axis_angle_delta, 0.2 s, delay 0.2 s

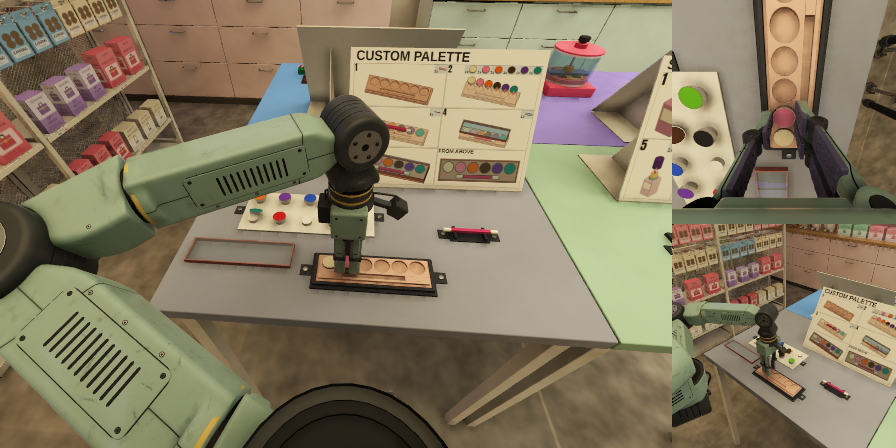R 563 9 40, 0 0 -100, -100 0 0, 26. Camera 236 6 473, 68 5 -73, 7 -100 0

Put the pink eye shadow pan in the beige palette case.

position: 0.0 0.0 -0.3; gripper: 2.4
